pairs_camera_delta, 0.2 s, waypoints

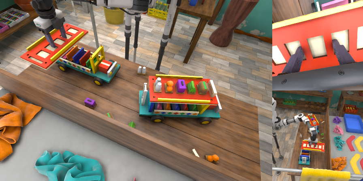R -362 -235 701, -7 57 82, 42 -73 54, 65. Base. Camera 721, 6 -57 -82

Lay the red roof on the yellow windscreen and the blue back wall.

position x=+4 y=-6 z=+6 rotation rx=+0.6 ry=-5.4 rz=-7.8 grip=-10 | base forward=+0 left=+0 turn_left=+0.0
